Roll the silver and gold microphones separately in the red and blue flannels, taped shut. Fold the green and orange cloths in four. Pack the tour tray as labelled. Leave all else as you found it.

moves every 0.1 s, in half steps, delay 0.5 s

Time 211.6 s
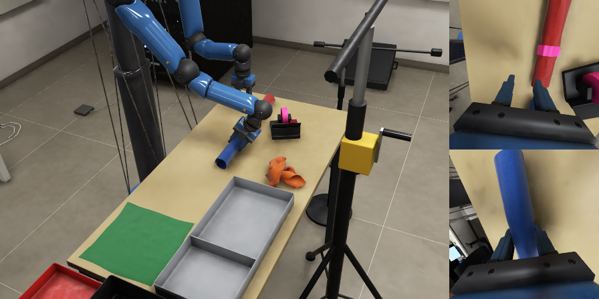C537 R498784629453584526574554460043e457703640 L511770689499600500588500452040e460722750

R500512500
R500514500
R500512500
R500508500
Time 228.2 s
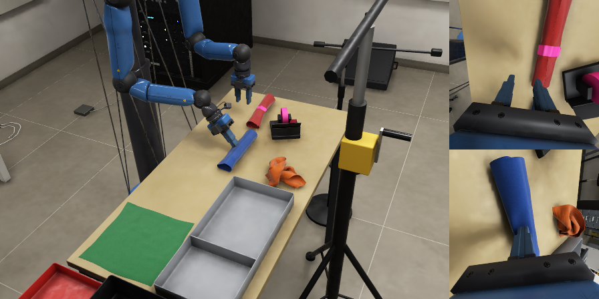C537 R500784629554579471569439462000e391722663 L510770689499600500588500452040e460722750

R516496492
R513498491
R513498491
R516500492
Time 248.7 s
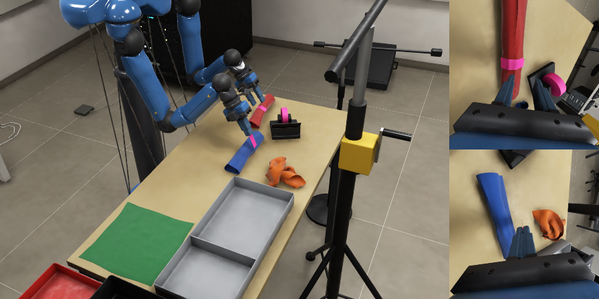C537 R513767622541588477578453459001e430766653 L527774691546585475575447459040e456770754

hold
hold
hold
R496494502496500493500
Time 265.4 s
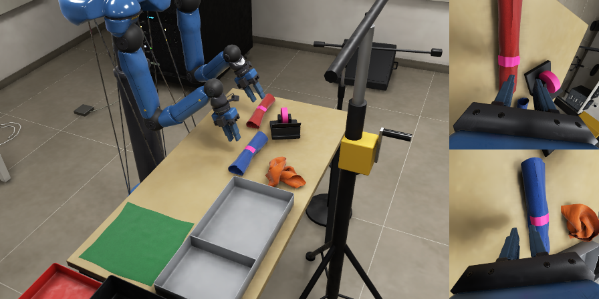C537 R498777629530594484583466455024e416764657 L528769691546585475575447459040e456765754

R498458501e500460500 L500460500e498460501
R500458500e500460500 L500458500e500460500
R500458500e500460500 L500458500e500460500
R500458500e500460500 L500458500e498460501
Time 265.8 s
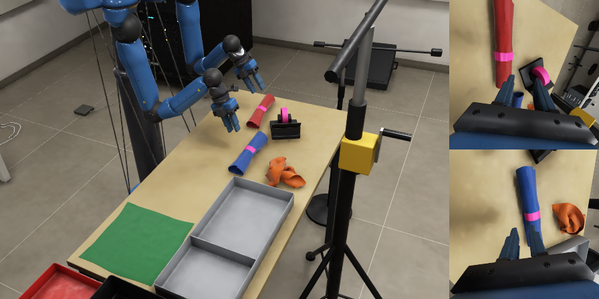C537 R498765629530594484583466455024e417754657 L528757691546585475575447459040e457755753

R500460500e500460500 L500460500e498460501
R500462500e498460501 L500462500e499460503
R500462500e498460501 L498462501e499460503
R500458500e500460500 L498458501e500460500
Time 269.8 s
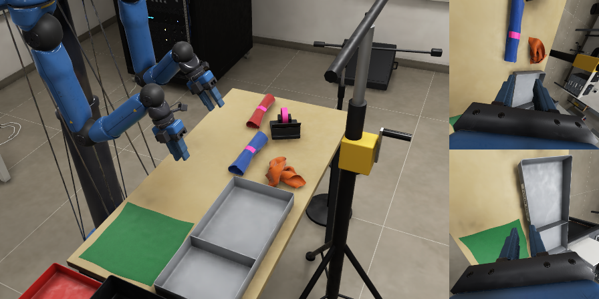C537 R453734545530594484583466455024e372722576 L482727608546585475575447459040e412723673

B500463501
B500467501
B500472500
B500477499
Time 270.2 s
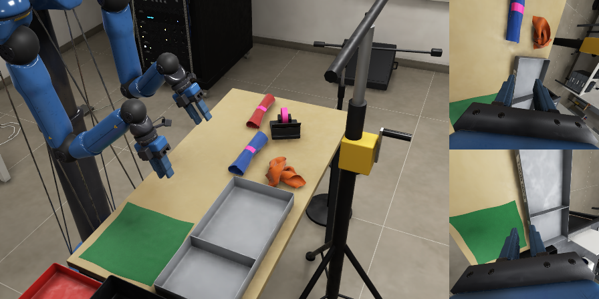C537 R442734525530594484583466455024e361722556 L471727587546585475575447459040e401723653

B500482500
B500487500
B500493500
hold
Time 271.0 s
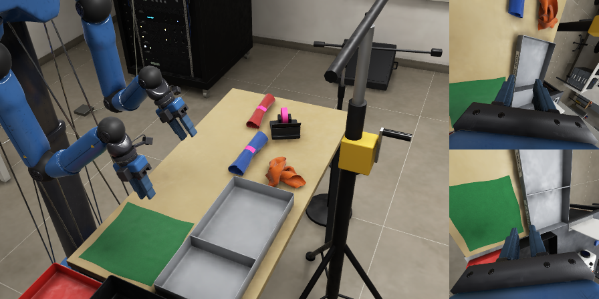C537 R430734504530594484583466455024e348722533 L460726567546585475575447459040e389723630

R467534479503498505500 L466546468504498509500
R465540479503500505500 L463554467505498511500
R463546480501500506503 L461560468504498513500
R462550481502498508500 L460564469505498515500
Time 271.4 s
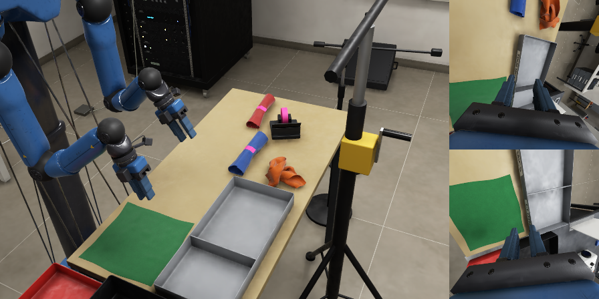C537 R430736504530594484583467455024e347722533 L458729566545586475575448459040e388723630

R462552481504498509500 L457566468507500514500
R461552480504500509500 L457566468507500514500
R461554480504500509503 L459566467506500517497
R462554481504498509500 L461564471506500517500
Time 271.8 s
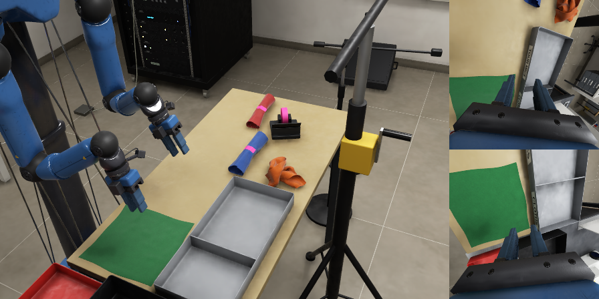C537 R422744500526596486584470455031e341723534 L451740559539590479580456458040e388723630

R463554480503498510500 L462562474508500516500
R464556482503500510500 L461564477509500518500
R465558484505500511500 L460566478510500520500
R463562485507500514500 L462568481510500520500
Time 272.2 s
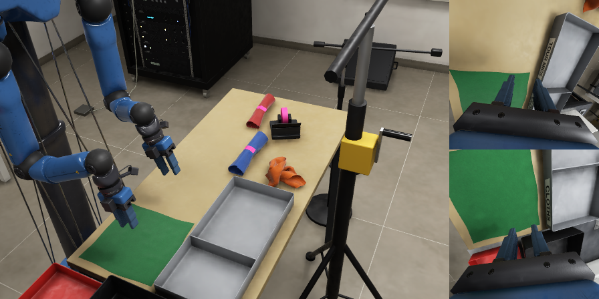C537 R414755496521597489586477455031e335723537 L443753553530594484584466457040e389723629

R465564484507500514503 L464566482510500520500
R471558488506500513500 L473558487508500516500
R480552492504500509500 L483550493505500511500
R489546496503500505500 L492542497503500505500
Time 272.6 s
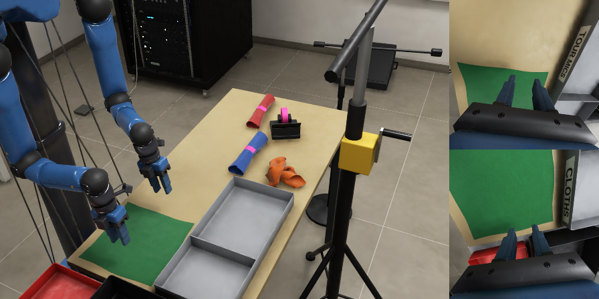C537 R405769491513599493588486455034e332723539 L433770546515598491588482455037e391723624

R497538499502500504500 L496534500502500504500
R498530501 L498528501
R498526501 L500524500
R500520500 L500518500
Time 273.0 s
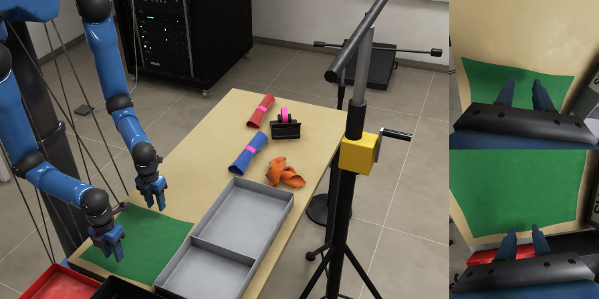C537 R398783488503600498589497455034e333723538 L426784543503600499589497455037e393722618

R500514500 L500512500
R500506500 L500506500
R500502500500500500497 L500504500500500500497
R500504500501500502496 L500504500500500500496
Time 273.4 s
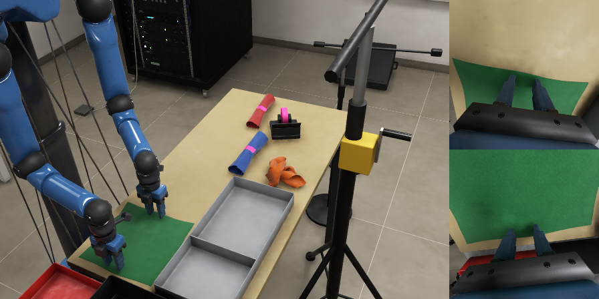C537 R397791488500600500589500455037e335723537 L425791542500600500589500455037e394722616

R500504500501500502509 L500504500500500500509
hold
hold
R500502500
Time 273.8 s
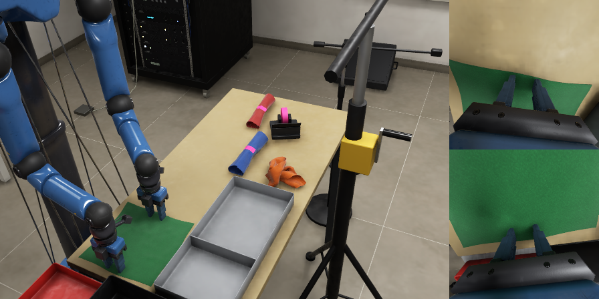C537 R397793488500600500589499455036e335723537 L425793542500600500589500455037e394721615

hold
hold
R500502500500500500495 L501504502500500500495
hold
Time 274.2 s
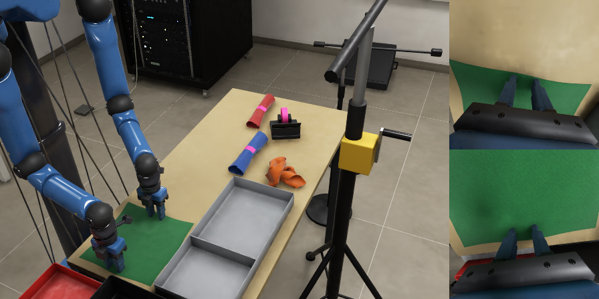C537 R397793488500600500589500455035e335723537 L425793542500600500589500455034e394721615

L500504500500500500494
hold
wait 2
R500502500500500500495 L499504503500500500495
hold
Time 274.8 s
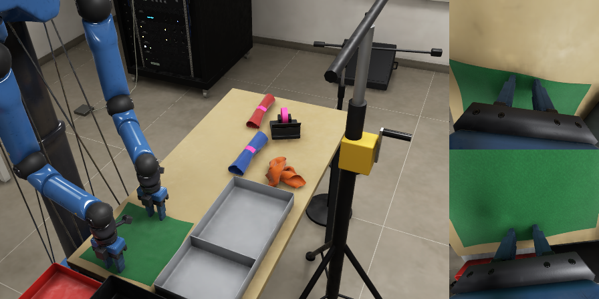C537 R397793488500600500589500455032e335723537 L425793542500600500589500455033e394721615

hold
hold
R500502500500500500495 L501504502500500500495
hold
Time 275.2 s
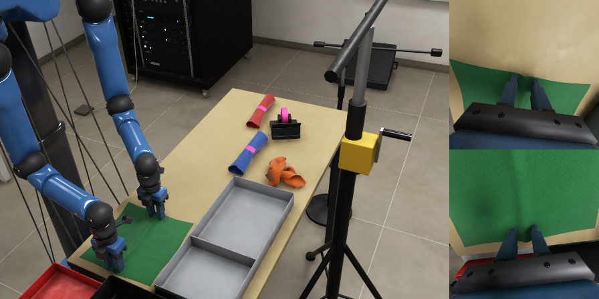C537 R397793488500600499589500455026e335723537 L425793542500600500589500455026e394721615

hold
hold
R500502500500502500495 L501504502500500500495
hold
hold
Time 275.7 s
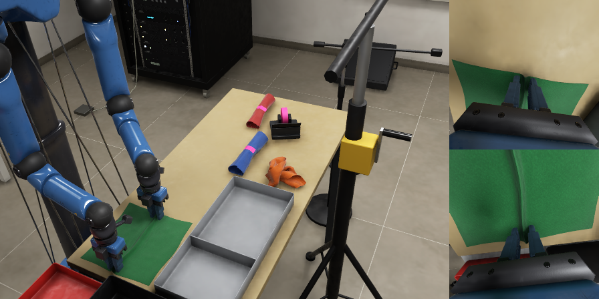C537 R397793488500600499589500455021e335723537 L425793542500600500589500455021e394721615

hold
R500502500502498499492 L499504503500500500492
R500502500502498499492 L499504503500500500492
R500502500500500500495 L500504500501500502495
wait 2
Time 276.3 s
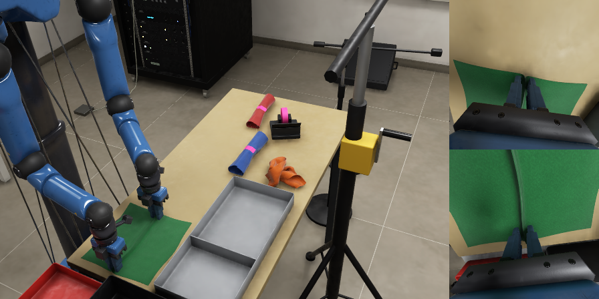C537 R397793488500600499589500454016e335723537 L425793542500600499589500455016e394721615

hold
hold
hold
hold
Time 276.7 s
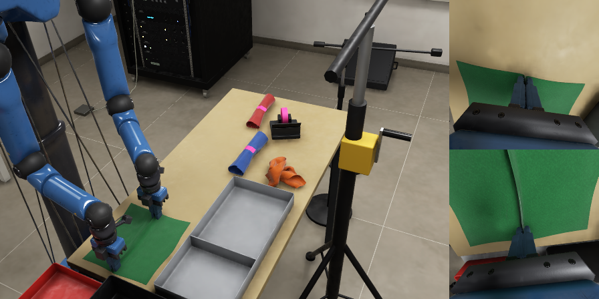C537 R397793488500600500589499455002e335723537 L425793542500600500589500455006e394721615

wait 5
R502488499 L502488499
R504470500500502500500 L504472498500502500500
R510460497499502498500 L509462496498502496500
R511458495498500496500 L513458494497500495500
R514456493496500493500 L516456492496500493500
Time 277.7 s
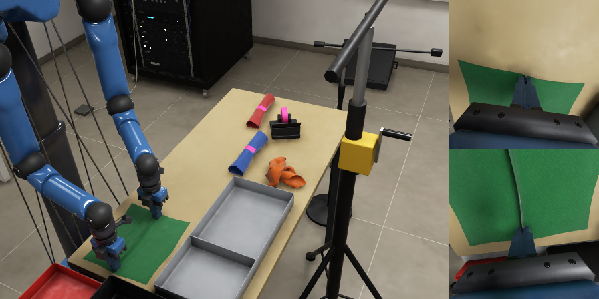C537 R397793488500600499589499455002e335723537 L425793542500600500589500455002e394721615

R518456491496502491500 L521454489497500490500
R522454487496502491500 L525454487496502488500
R526454485496500491500 L528456484496502491500
R529456483496500491500 L531456482496500491500
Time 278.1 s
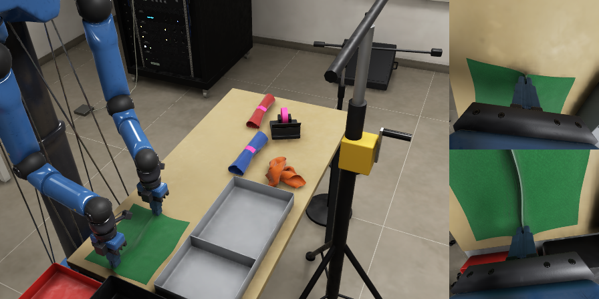C537 R399787487501600499589498454002e335723537 L426787541501600499589498454002e394722615

R531456482496502491500 L533456481496500491500
R531458482496502493500 L533458481496502491500
R532462484496500493500 L532462484496502493500
R530466485496500493500 L532466484496502493500
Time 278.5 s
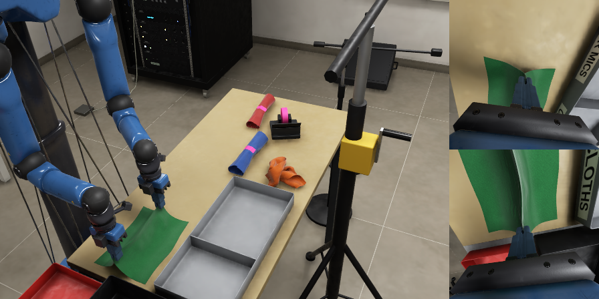C537 R403776485508600496588491454002e335723537 L431777539508600496588491453002e395721615

R529468483496502493500 L533468481496500493500
R529472483496502493500 L531472482496500493500
R529474483496500493500 L529474483496502493500
R523480488497500495500 L524480486497502495500
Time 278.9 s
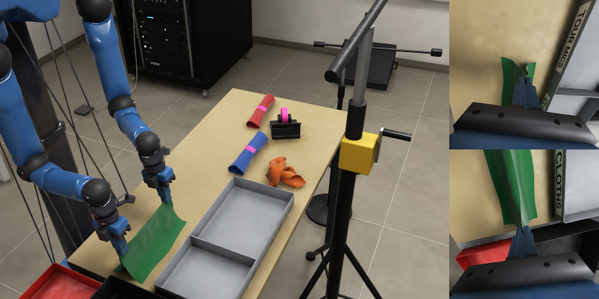C537 R409768481513599493587485453002e339723534 L438768535514599493587485453002e396721612

R516486492498502496500 L520486490498500496500
R509492496 L511492495
R502498499499500498500
hold
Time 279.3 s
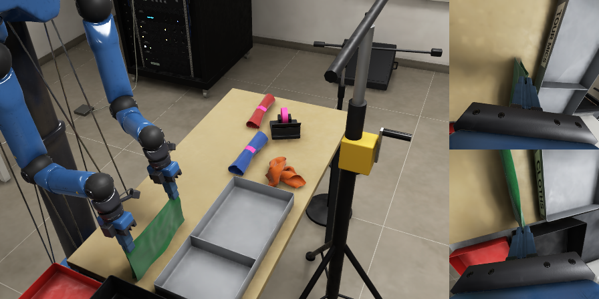C537 R417760477519598490586478453002e343723531 L446760531519598489586478453002e399719607

hold
hold
hold
hold
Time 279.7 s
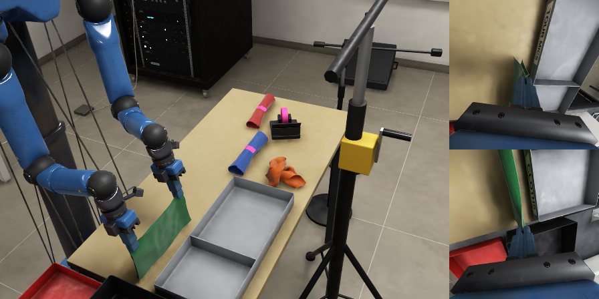C537 R420758476521597488585476453002e346722529 L449758529521597488585476453002e401718605

hold
R500498500
hold
hold
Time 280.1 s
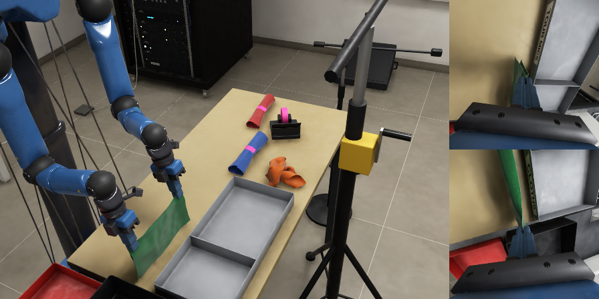C537 R420758476522597488585476453002e346722529 L449758529521597488585476453002e401718605

hold
hold
hold
hold
R496506502 L496506502
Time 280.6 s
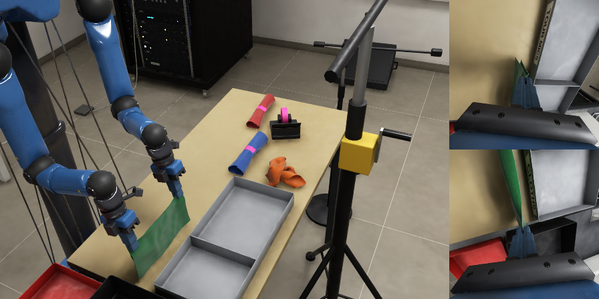C537 R420758476521597488585476453002e346722529 L449758529521597488585476453002e401718605

R493512504 L494512505499500498500
R489518505497500499500 L490516507
R487520506496500497500 L486520507498500496500
R485520510498500496500 L484522508
R481522512498500496500 L483524511496500497500
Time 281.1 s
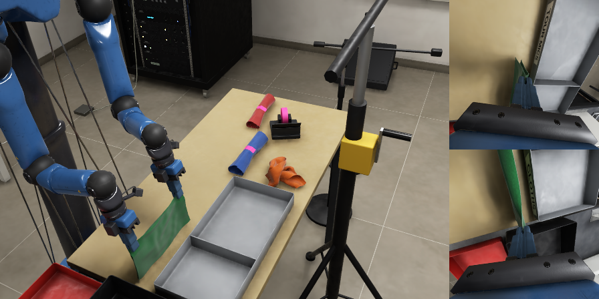C537 R420758476521597488585476453002e346722529 L449758529521597488585476453002e401718605

R479526511497500495500 L479524511496500496500
R477528512497500495500 L475526513
R474528515498500496500 L476528514498500496500
R474530515498500496500 L474530515497500495500
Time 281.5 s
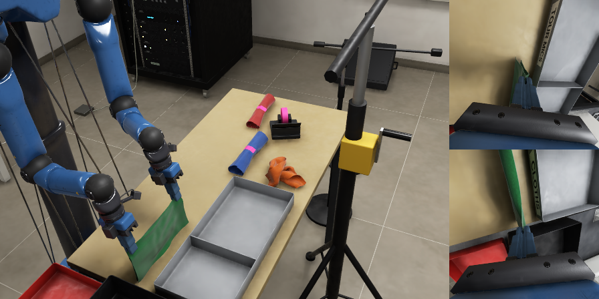C537 R418762477522597487585474453002e343723531 L447762530523597488585474453002e399719608

R474530515497500495500 L474530515497500495500
R474532515497500495500 L474532515497500495500
R471532514497500495500 L472534516
R471534514 L471534514498502496500
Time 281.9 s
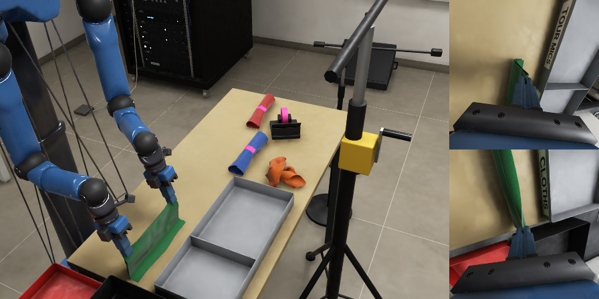C537 R413768480526596486584471454002e336723536 L442768533525596486584471454002e395721613

R472534516498500496500 L471532514498500496500
R472532516496500497500 L472532516498500496500
R471532517496500497500 L472532516496500497500
R471530517498500496500 L471532517496500497500
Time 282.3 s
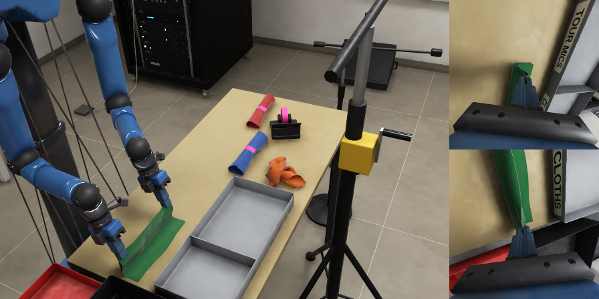C537 R407775483529594484583467454002e329723542 L436775536529594484583467455002e392722620

R471528514 L472528516
R475524513 L474524515
R479518513 L479518511
R483514511 L482514509
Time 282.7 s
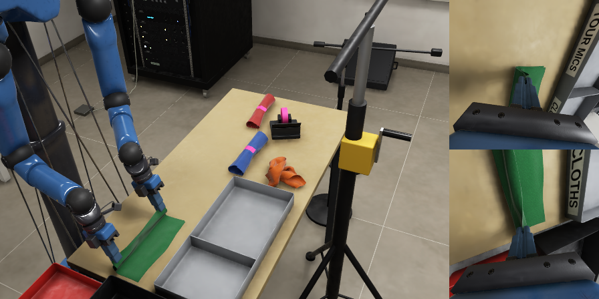C537 R401782486531593482582464455002e322721548 L431782539531593483582465455002e389723626

R486512507 L486510507
R489508505 L489506505
L495504503
R498500501
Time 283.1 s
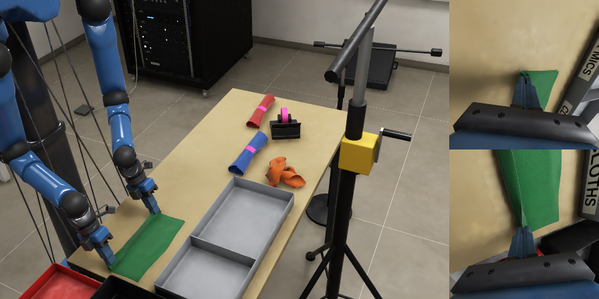C537 R394788490532593482581463455002e318720553 L424789543532593482581463455002e388723631

hold
hold
hold
hold
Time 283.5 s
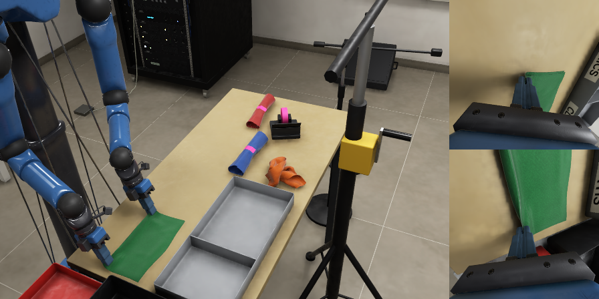C537 R392791491532593482581463455002e316719555 L421791544532593481581463455002e387723633

R498500501499500498519 L499500503502500499522
R498498501499500498523 L499500503501500497524
R496496502500500500500 L496498502
R495496503 L493494504500500500500
R495490503501500502500 L495486503501500502500
R496482502 L496476502503500505500
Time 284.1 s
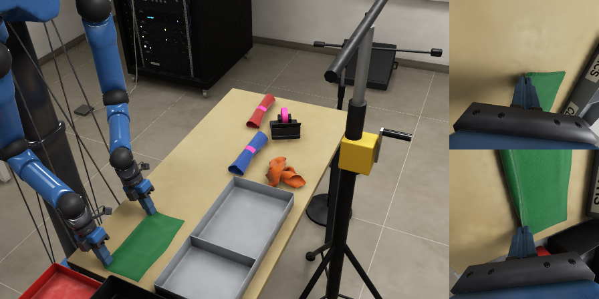C537 R391791491532593482581463455002e316719555 L421791544532593481581463455002e387723633

R498476501502500504500 L496470502504500507500
R498472501503500505500 L498468501504500507500
R499474503504500507500 L504470504504500507500
R501478502504498507500 L513474509504500507500
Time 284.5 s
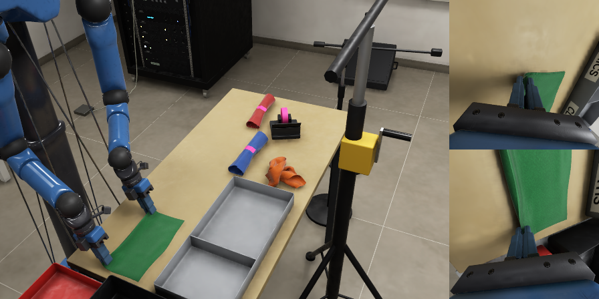C537 R391790492533593482581462455012e315719556 L420790545533593482581462455016e387723634

R506480504502492508503 L521476516504500509500
R510482506500486509500 L531476522505500511503
R513484509498480510500 L540478527507500510500
R518484509498474510500 L547480530506500508500
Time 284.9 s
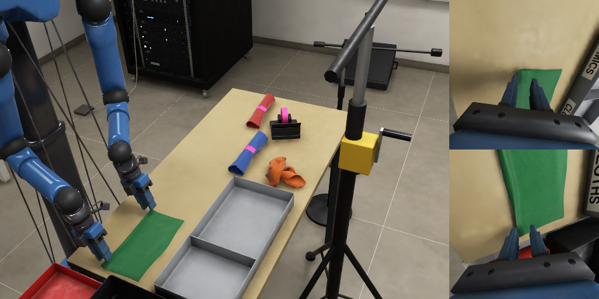C537 R390785492530594483582465455025e315718556 L419784545529594484583467454026e387723633

R521484510498470510500 L548480529504500509500
R524486512496468511503 L546482529504500509500
R527488513496466511500 L542484526505500506500
R527488513497464513500 L540486522505500506500
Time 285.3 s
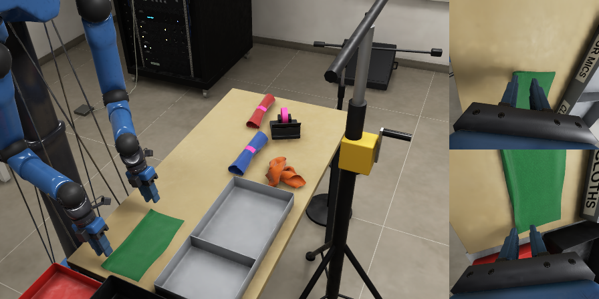C537 R391781493525596486587471459028e316719554 L424778549522597487585474453026e387723633

R525490514498464510500 L537488520505498506500
R525492514498466510500 L533490517503498505503
R523494515497468508500 L531490513502500504500
R522494513499468507503 L529492512504500503500
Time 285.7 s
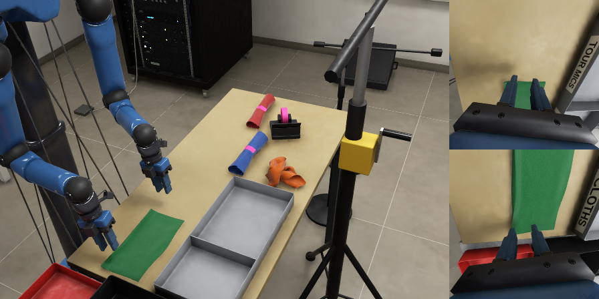C537 R396777495520597489595478480031e319721549 L434774555515598491586482452029e388723631

R520498512501470506500 L523494511504500503500
R520500512501472506504 L517494507
R518502513501472506500 L508496503501500502500
R518502513500470504500
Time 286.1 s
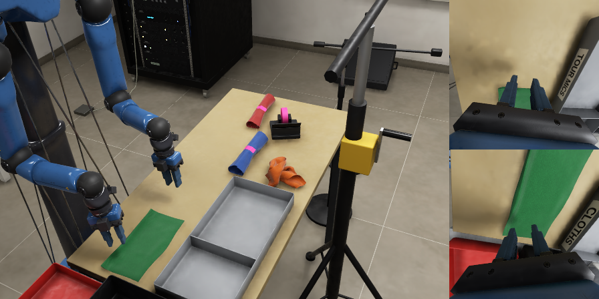C537 R401775498515599491599486507031e324722544 L443771560510599494587488452029e390723628

R519502515500468504500 L500500500
R519504515501466506500
R519504515501466506500
R519504515501466506503
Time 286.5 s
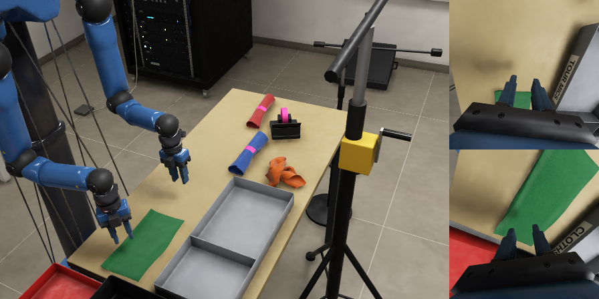C537 R406775501511599494595491530035e328723540 L448770562508600495587491452032e392723625

R516504514501468506500
R516506514500468504500
R515506512500470504500
R513506512502472504504
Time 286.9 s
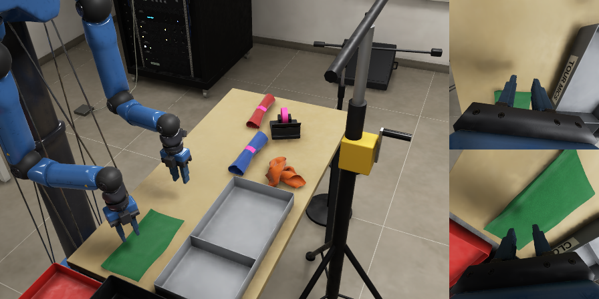C537 R410776505508600497585495553035e332723538 L448770562507600496587491452032e393723625

R512504510502476504500
R511504508502480504500
R508504507501484502500
R505502506501488502500
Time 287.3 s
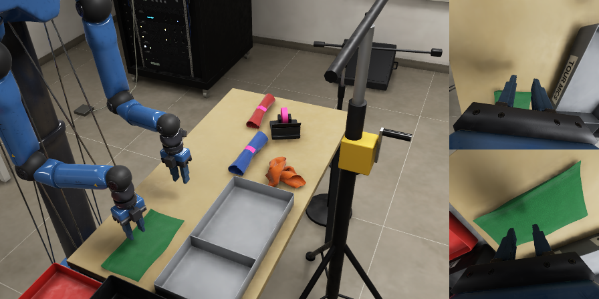C537 R414777507504600498571498571035e337723536 L448770562507600496587491452032e393723625

R504500503501492502500
R501500502
hold
hold
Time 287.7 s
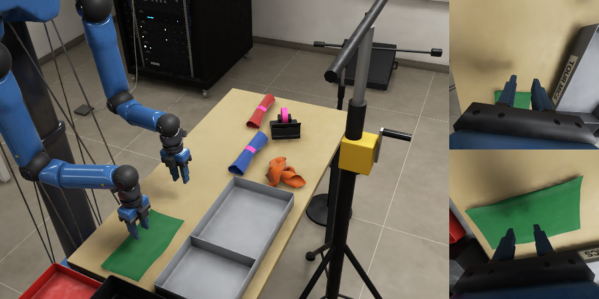C537 R417778510501600500554500584039e340723535 L448770562507600496587491452032e393723625

hold
hold
R500512500
R501526502500498500500
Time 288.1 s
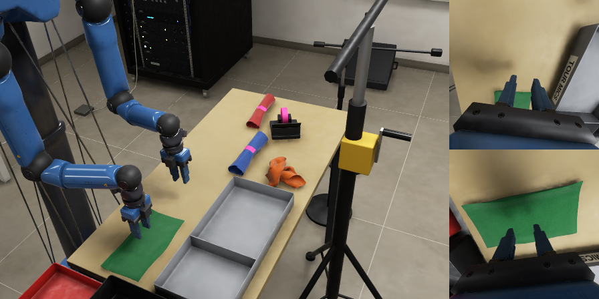C537 R418778511500600500548500588039e342723535 L448770562507600496587491452032e393723625

R500534504500496500500
R500536504
R499536503500498500500
R499532503500498500500
R499524503499498498500
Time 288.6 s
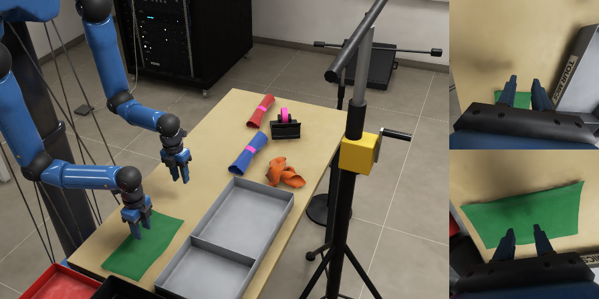C537 R418780511500600500548500588039e341723535 L448770562507600496587491452032e393723625

R501518502
R500514500
R500508500
R500506500
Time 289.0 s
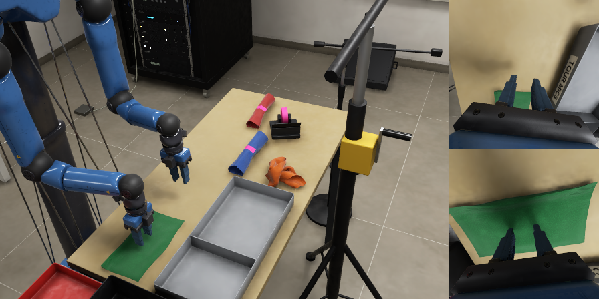C537 R418788512500600500546500589039e342723535 L448770562507600496587491452032e393723625

R500506500
hold
hold
R500502500501500502494
